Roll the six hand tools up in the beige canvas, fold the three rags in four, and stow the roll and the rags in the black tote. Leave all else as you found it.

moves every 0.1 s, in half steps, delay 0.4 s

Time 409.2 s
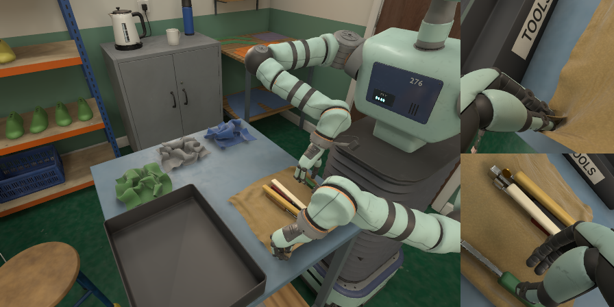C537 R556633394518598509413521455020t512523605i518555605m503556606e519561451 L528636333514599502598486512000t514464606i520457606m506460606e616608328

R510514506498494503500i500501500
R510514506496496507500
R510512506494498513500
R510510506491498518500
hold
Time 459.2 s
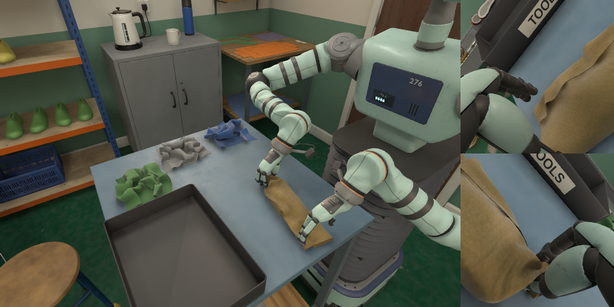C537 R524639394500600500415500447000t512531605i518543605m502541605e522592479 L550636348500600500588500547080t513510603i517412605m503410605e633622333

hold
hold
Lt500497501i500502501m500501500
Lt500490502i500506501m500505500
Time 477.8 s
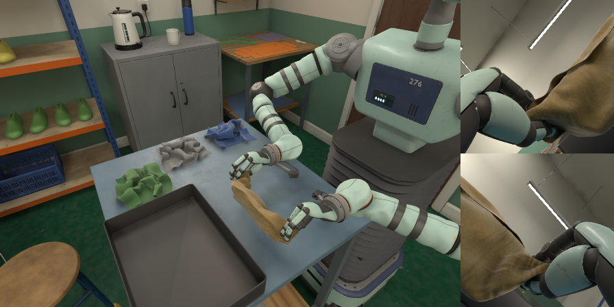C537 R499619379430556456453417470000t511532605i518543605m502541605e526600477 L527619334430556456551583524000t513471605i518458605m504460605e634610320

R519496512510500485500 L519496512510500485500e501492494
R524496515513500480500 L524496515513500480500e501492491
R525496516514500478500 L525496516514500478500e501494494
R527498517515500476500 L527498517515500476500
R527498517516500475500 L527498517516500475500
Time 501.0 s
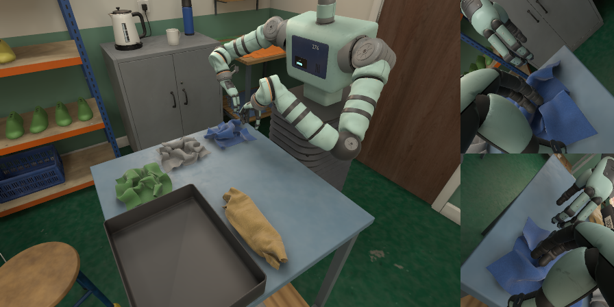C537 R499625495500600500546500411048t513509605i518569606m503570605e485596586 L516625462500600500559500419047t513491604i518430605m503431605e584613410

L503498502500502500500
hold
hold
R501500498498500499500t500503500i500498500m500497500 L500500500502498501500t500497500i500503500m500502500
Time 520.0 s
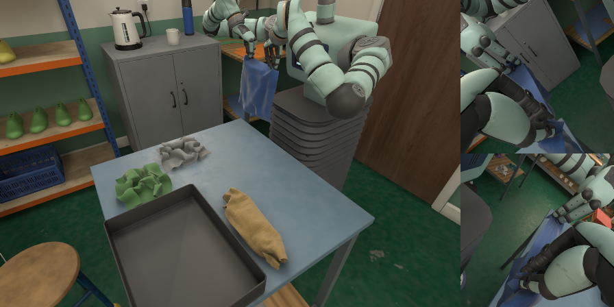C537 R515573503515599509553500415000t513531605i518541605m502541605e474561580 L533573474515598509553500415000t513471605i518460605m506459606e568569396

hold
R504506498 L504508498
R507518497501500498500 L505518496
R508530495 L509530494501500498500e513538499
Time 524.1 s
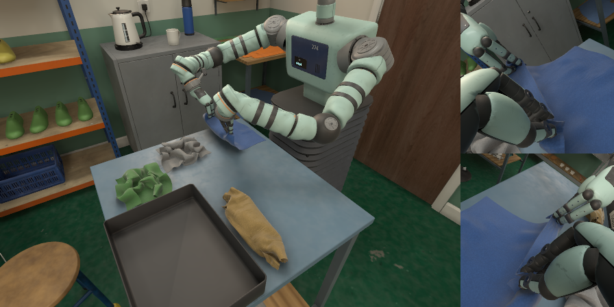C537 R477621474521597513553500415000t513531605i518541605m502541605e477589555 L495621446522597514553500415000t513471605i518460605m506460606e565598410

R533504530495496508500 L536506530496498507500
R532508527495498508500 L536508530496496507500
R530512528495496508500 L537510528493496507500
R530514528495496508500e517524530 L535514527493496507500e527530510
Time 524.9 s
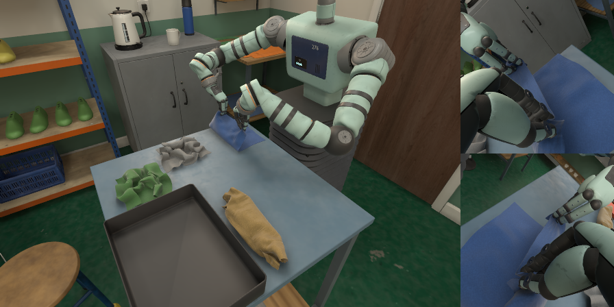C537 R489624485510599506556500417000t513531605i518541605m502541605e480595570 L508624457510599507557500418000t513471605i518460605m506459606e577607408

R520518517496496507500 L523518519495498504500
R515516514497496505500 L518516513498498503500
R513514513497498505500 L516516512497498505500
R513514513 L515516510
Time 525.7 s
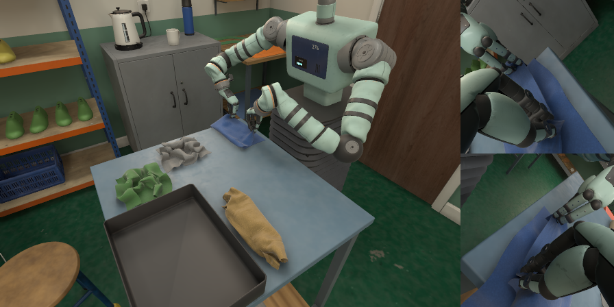C537 R498633493499600498560500420000t513531605i518541605m502541605e487603582 L518633466498600499561500421000t513471605i518460605m506460606e588618412

R504504505
hold
hold
hold
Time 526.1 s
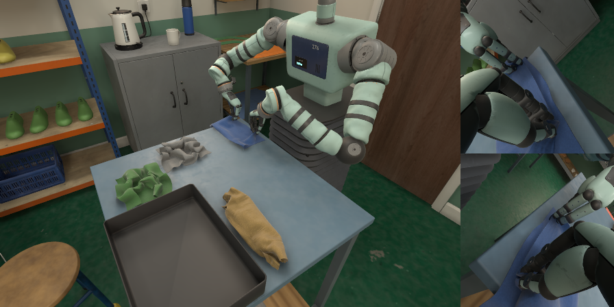C537 R500637495496600497561500421000t513531605i518541605m502541605e490605585 L521637468496600497561500421000t513471605i518460605m506459606e592621414

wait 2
R505500503 L506502501
R508502505 L510504504
L508502503
R503498502
hold
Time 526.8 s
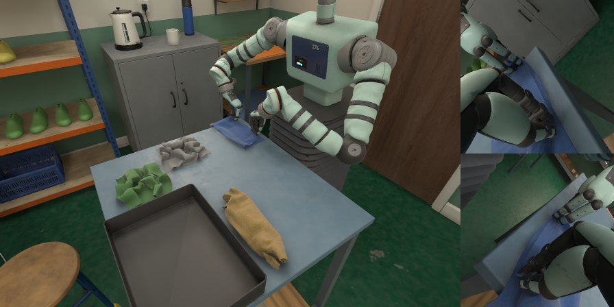C537 R501637496496600496562500421000t513532605i518542605m502541605e491606585 L521638469496600497561500421000t513471605i518460605m506459606e593622415

hold
hold
R499498502
R498498503t503523490i498486493m502495497 L504498498t502481492i499510495m498506496e504504505
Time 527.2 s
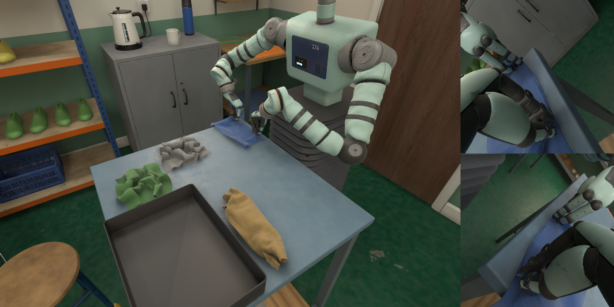C537 R502638496496600497562500421000t513532605i518541605m502541605e491606586 L522638469496600497561500421000t513471605i518460605m506459606e593622415

R497496505t501505497i499503499m501508500 L506498494t501497498i500494501m498494500
R496496507t500485500i500518501m500522501 L506498494t500513500i499479502m499481500
R496498507t499478500i500520500m501524500 L506498494t499519500i498475501m500479500
R496498507t499478501i500521499m501518500 L506498494t499519500i499479499m500483499
R497498505t500489500i500512499 L506498494t500510500i498489499m500489499
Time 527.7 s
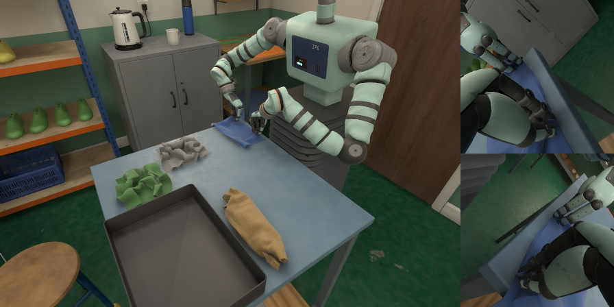C537 R501638497496600497562500421000t513532604i518543606m503542605e491606586 L523638469496600497561500421000t513470605i521460605m504458606e594622415

R499498506t500496500i500505499 L506496494i499496499
R499496506i500501500 L506496494
R499496506 L506498494
R497498505 L506498494
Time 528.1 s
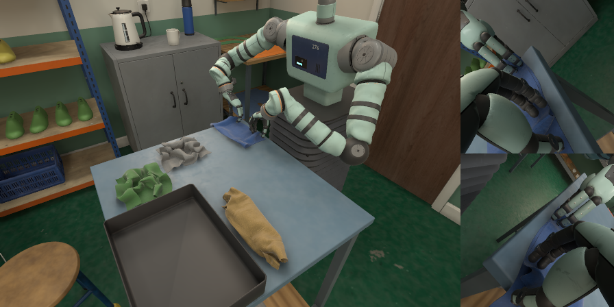C537 R500638498496600497562500421040t513513605i518565605m503566605e491605587 L524638468496600497561500421039t513487605i519434606m504437606e595622415

R497498505 L508498495
R499496506 L508498495
R500496504
hold
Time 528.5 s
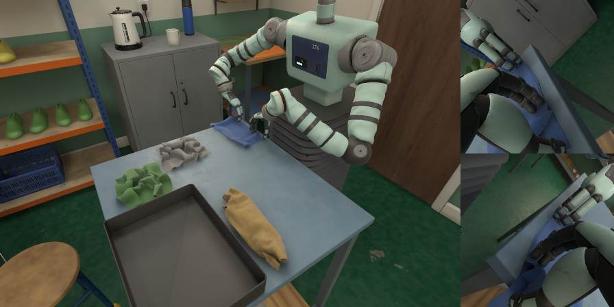C537 R499638499496600497562500421045t513511604i518568605m504568605e491605589 L525638466496600497561500421045t513490605i518432605m504432605e596622414

hold
hold
hold
hold
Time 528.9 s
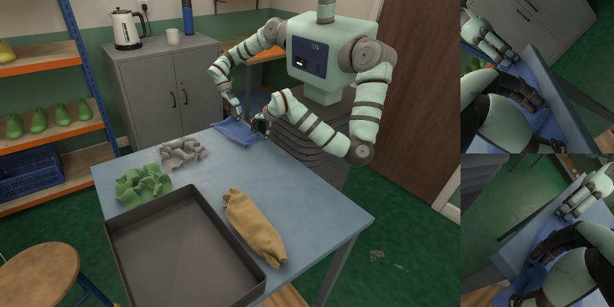C537 R499638500496600497562500421045t513511604i518568605m504568605e492604590 L525638466496600497561500421045t513490605i518432605m504432605e598622413

R502490501 L503490499
R501482503 L504480498
R500472504 L505472496
R499466506e490486501 L503466495
R499464506e490486501 L503464495
R498464503 L505464496
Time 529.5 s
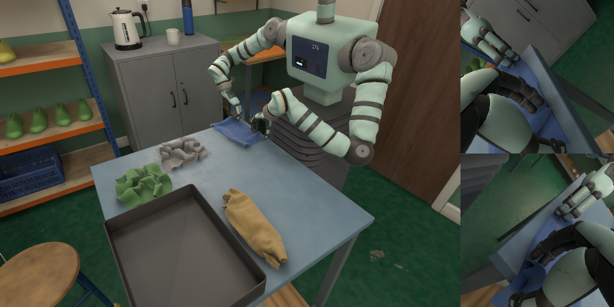C537 R498637500496600497562500421045t513511604i518568605m504568605e491604590 L526637465496600497561500421045t513490605i518432605m504432605e597621413

R500472504 L505472496
R501480503 L504480498
R502488501 L503488499
R502494501
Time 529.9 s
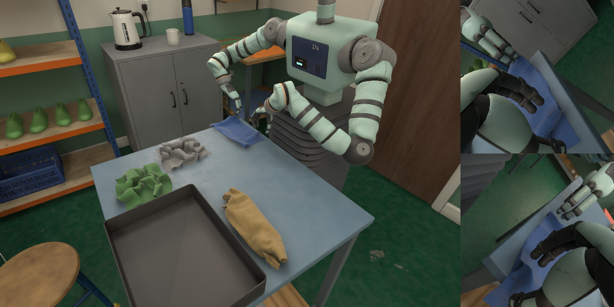C537 R498630502496600497562500421045t513511604i518568605m504568605e489601591 L526630464496600497561500421045t513490605i518432605m504432605e595618409

hold
hold
R503498499497504501500 L503498502501498503500
R504498500496508500500 L503498502504494505500e513516513
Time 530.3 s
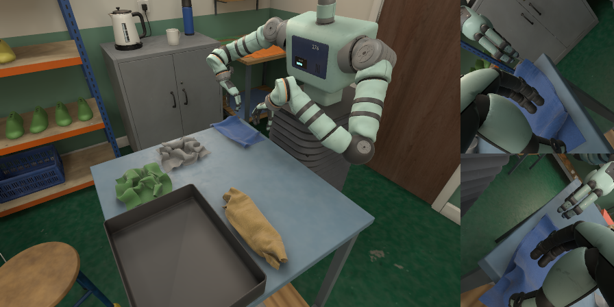C537 R498627502496600497562500421045t513511604i518568605m504568605e488598591 L526627464496600497562500421045t513490605i518432605m504432605e593615407

R504498500491510499500 L502498504505490508500
R507500500489514498500 L502500504505488510500
R507500500486518496500 L501500506506484513500
R508500498483522497500 L503500507508480514500
R510502499481524497500 L502502508509478515500
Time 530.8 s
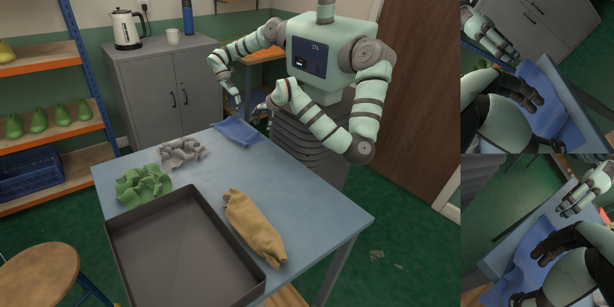C537 R498627502496600495559498419045t513511604i518568605m504568605e489598592 L526627464494600498563502422045t513490605i518432605m504432605e594616408

R511502497481526497500 L502502508510478518500
R511502497482526496500e551540520 L502502508510478518500
R510500499482524496500e557542519 L503502507510478518500
R510500499481524497500e560540517 L503502507510478518500
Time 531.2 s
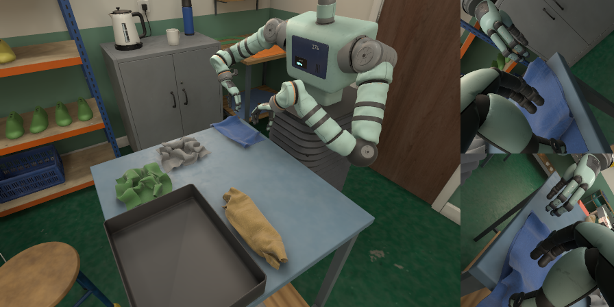C537 R499627501497599485548488413045t513511604i518568605m504568605e494603597 L526628465485599502571512431045t513490605i518432605m504432605e601622413

R511502497481526497500 L502502508508476517500
R511502497482526496500 L502502508508476517500
R511502497481526497500 L504502509510478518500
R511502497481526497500 L502502508510478518500
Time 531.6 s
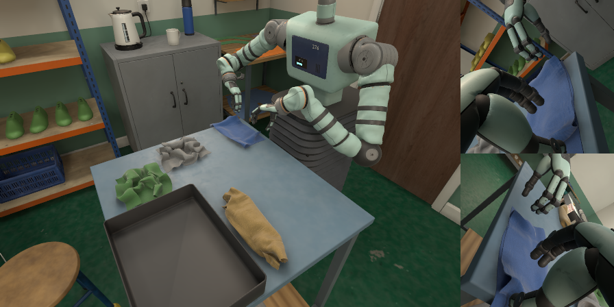C537 R501628501496596472530474408045t513511604i518568605m504568605e506611602 L526629467472596506579526445045t513490605i518432605m504432605e611630423

R511502497482526496500 L502502508510478518500
R511502497482526496500 L502502508508478517500
R511502497481524497500 L503502507508478517500
R511502497481524497500 L503504507508478517500
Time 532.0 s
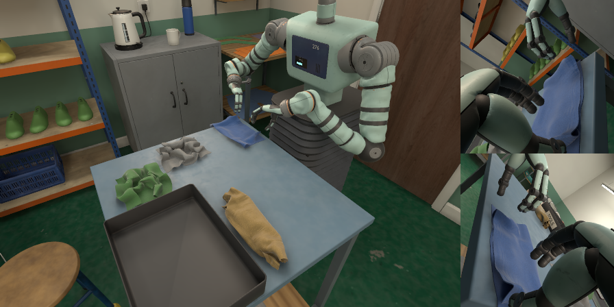C537 R503629500492591459510459409045t513511604i518568605m504568605e521619605 L525629469459591507583541462045t513490605i518432605m504432605e622635436

R511502497481524497500e597524478 L502504508509478515500
R509502496483522497500e589518475 L502502508509480515500
R508502498486520496500e570508478 L500502507508484514500e525492539
R507502497489514498500 L500502504504488509500
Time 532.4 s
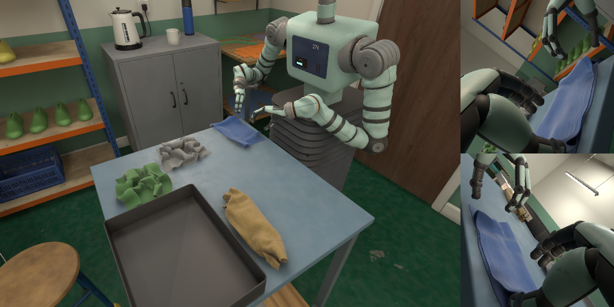C537 R504630499485583447490445417045t513511604i518568605m504568605e544628603 L525630471445583504582555482045t513490605i518432605m504432605e634637454

R503506495494508499500 L498506503504492505500
R500510493497504501500 L494508501502496504500
R500512493 L493510500
R498512492 L491512499
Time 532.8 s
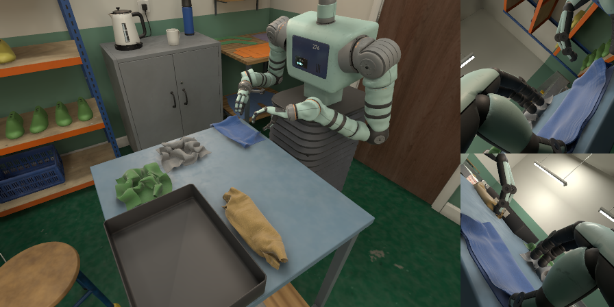C537 R506630498479577440476437426045t513511604i518568605m504568605e558630599 L525631472436577501577564496045t513490605i518432605m504432605e639636463

R497512493 L493510500
L497504501
L500498500
hold
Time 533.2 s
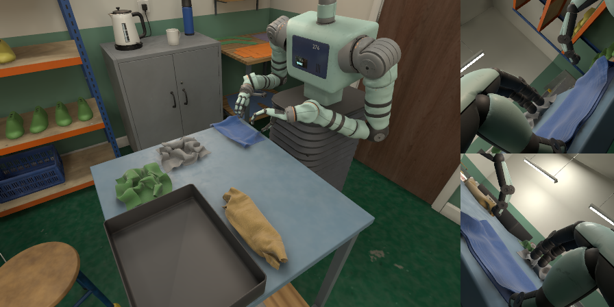C537 R506633496476575439473434429045t513511604i518568605m504568605e562631598 L523633473434575500575566499045t513490605i518432605m504432605e639636467

hold
hold
hold
R500498500
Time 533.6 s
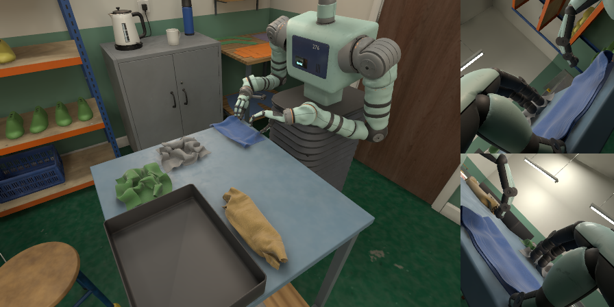C537 R505634496476575439473434429045t513511604i518568605m504568605e561631597 L522635473434575500575566499045t513490605i518432605m504432605e639636466

R496496500 L498496499
R490494496 L494496499
R489494495 L492496497
R487494494 L492496495
R487496494 L493496493
R488496493 L493496493
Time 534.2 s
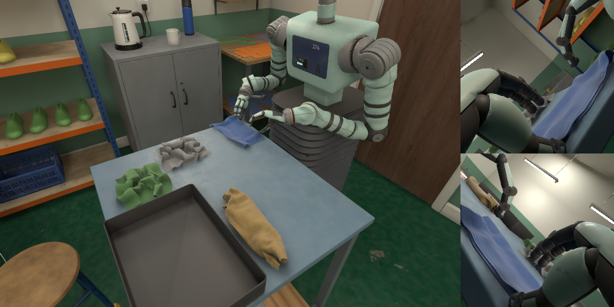C537 R504634495476576439473434429045t513511604i518568605m504568605e560631597 L522635472434575500575566499045t513490605i518432605m504432605e638636466

R488496493 L494496491
R486496496 L493494489
R487496499 L495494485
R486494500 L499494483
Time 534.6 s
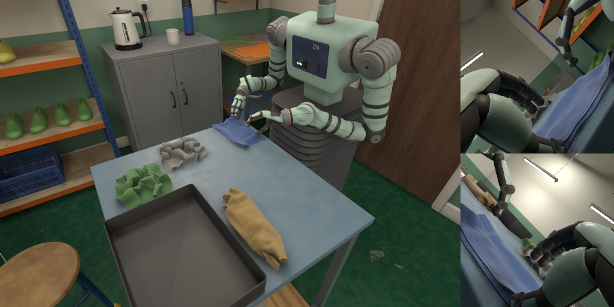C537 R501634494476575439474434429045t513511604i518568605m504568605e557632596 L519634471434575500575566499045t513490605i518432605m504432605e636637465

R485494505500502500500 L503494483
R486496510 L506494483
R488496516 L510494480
R488496519 L512496481
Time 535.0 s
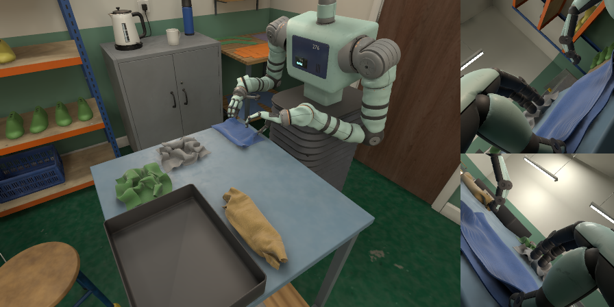C537 R498634493477576439473435429045t513511604i518568605m504568605e554633595 L518634468434575500575566499045t513490605i518432605m504432605e634638463

R491498518e494492517 L512496484
R493498515e496492514 L511498486
R497498508e497496508
Re499498502 L504498498
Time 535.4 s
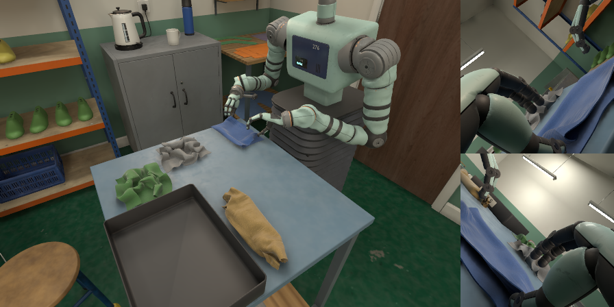C537 R494633496476576439473435429045t513511604i518568605m504568605e551632597 L519633464434575500575566499045t513490605i518432605m504432605e635637458

hold
hold
hold
hold
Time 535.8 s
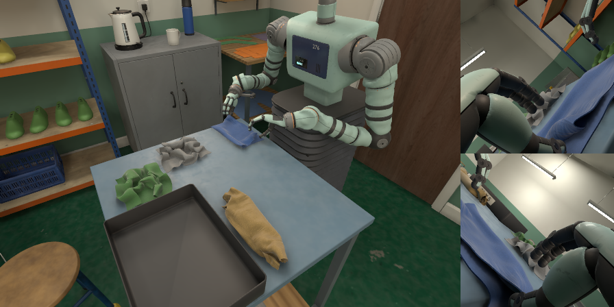C537 R493634498476576439473435429045t513511604i518568605m504568605e549630600 L521633462434575500575566499045t513490605i518432605m504432605e637636455

R502496501 L502496501t500498500i500501500m500501500
R502496504 L502496501499502497500t500493500i500505500m500505500
L502494501499504494500
R502498504 L502494501500506493500i500505500m500505500
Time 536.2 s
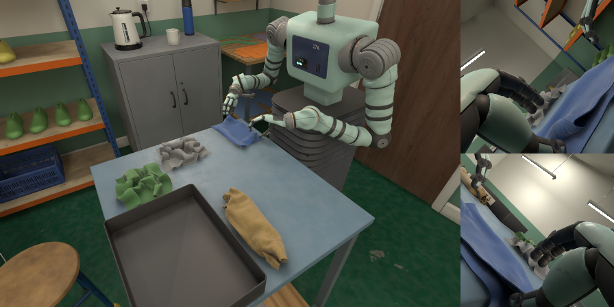C537 R493634498476576439473435429045t513511604i518568605m504568605e549630600 L521633462434575500575566499045t513490605i518432605m504432605e637636455

R501498506 L503494499500508493500t500499500i500502500m500502500
R503498507 L503494499498508492500t500494499i500503500m500502500
R503498507 L502494501498508492500t500498500m500502500
R503498507 L502494501498508492500t500495499i500503500
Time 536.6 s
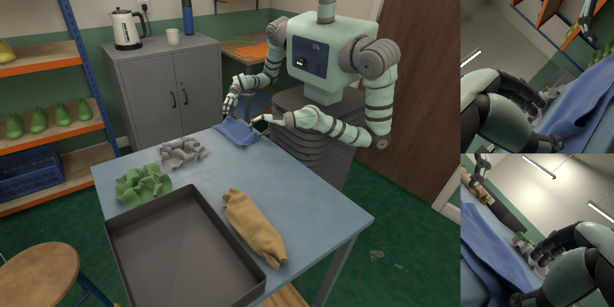C537 R493634499476576439473435429045t513511604i518568605m504568605e549630600 L521633462437577501577563498035t513484605i518437605m504437605e636637454

R503498507 L502494501498508492500t501489498i499508499m500505499
R501498506 L502494501500508493500t500501500i499500500m500501500
R501498506 L502494501500508493500i500498500
R503498507 L502494501498508492500t499506501
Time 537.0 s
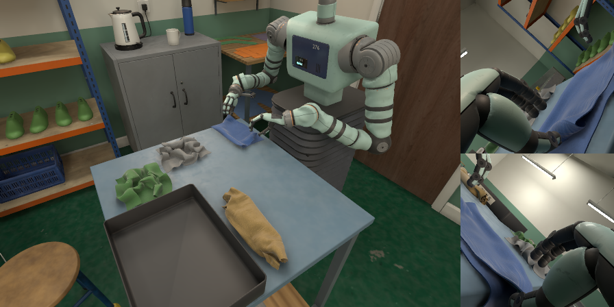C537 R493634500476576439473435430045t513511604i518568605m504568605e549629602 L521633462442581504581558492028t513480605i518440605m504439605e633636448

L502494501498508492500
R501498506 L502494501498506492500
R503498507 L502494501498506492500
R503498507 L503496502500508493500
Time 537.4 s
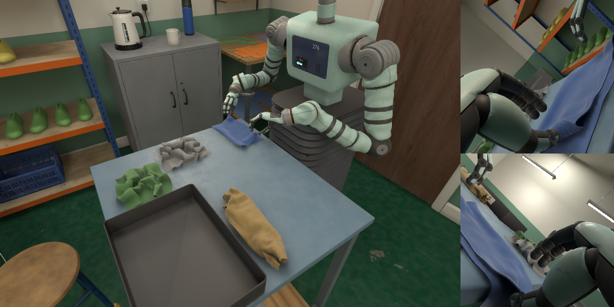C537 R493634501476576439473435429045t513511604i518568605m504568605e549628603 L521632462447585507584553487025t513479604i517441605m504441605e630636442

R501498506 L502494501500508493500
R501498506 L502494501498508492500
R503498507 L502494501498508492500
R503498507 L502494501498508492500
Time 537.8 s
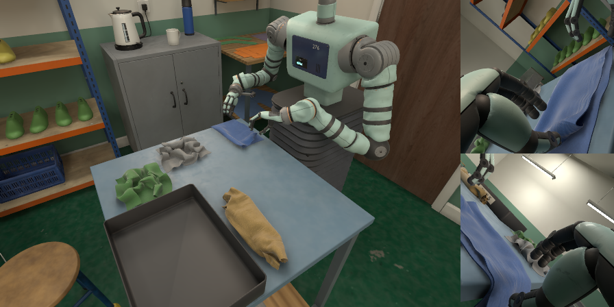C537 R493634502476576439473435429045t513511604i518568605m504568605e550627605 L521632462453588508586548481027t513481605i518441605m504441605e626635437

R501498506 L502496501498508492500
R501498506500498500500 L502496501498508492500
R500496507498494499500 L501496503498508492500
R500496507497490501500e462474530 L498498503496510491500
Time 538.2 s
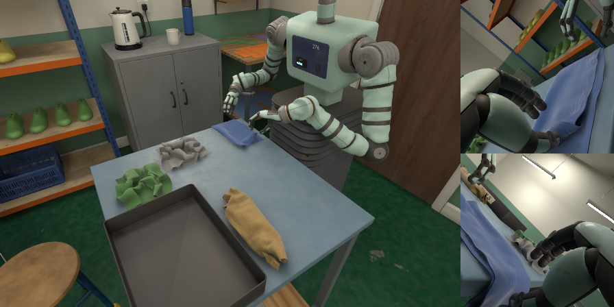C537 R493634504476576439473435429045t513511604i518568605m504568605e550626606 L522631463459591510587542476027t513481605i518441605m504441605e622634432

R498498511497484501500e441458541 L497500505494514487500
R498498515496478500500e410430552 L496502507493518484500
R493498519497476501500e416428544 L494504506492520483500
R487498520497476501500e465472514 L496504507489520479500
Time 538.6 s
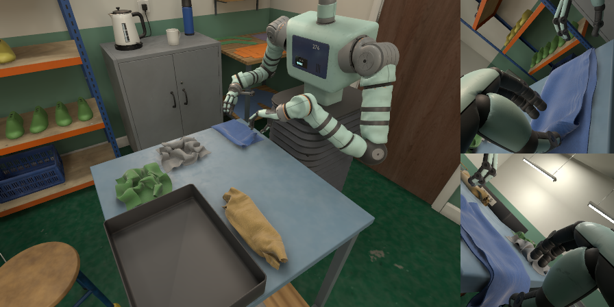C537 R493634505478575438475434429045t513511604i518568605m504568605e547624609 L522631463466593511588536470027t513481605i518441605m504441605e618632427

R491496518494474501500e502512489 L496504507489520479500
R498492515493474500500 L496502507492518483500
R497492512494478501500 L499502506492516486500
R497496508497484501500 L498502503495512490500
